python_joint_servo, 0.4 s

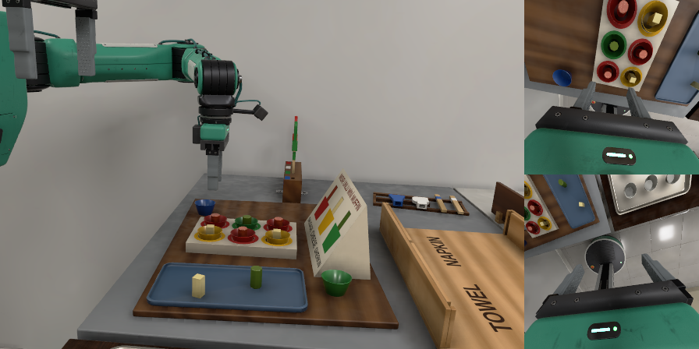R joints 116 44 -84 117 -62 102 -103, 443 -170 366, 0 0 -100, 0 -100 0, 110. L joints 93 46 -95 112 91 -86 75, 537 199 136, 0 0 -100, 17 -99 0, 60. Torso joints 653. Base. Camera 787 -683 386, -16 95 -25, 98 18 4
right.servo_j([2.027, 0.774, -1.468, 2.039, -1.080, 1.786, -1.804])
right.gripper.move(0.110)
left.servo_j([1.631, 0.811, -1.665, 1.950, 1.590, -1.505, 1.304])
left.gripper.move(0.060)
torso.move(0.653)
base.move(0.000, 0.000, 0.000)

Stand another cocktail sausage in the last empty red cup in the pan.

right.servo_j([2.028, 0.773, -1.467, 2.038, -1.079, 1.787, -1.804])
left.servo_j([1.683, 0.743, -1.614, 1.918, 1.660, -1.571, 1.340])
